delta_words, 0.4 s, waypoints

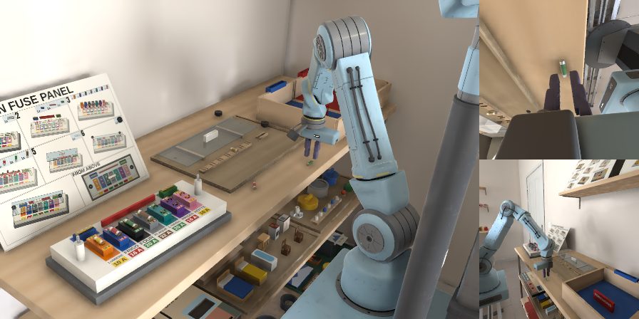R 239 640 1276, 0 100 0, 85 0 -52, 16. Base. Camera 677, 2 47 88, 100 -5 0

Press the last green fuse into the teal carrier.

R down 5 tipaway 0 B500500500
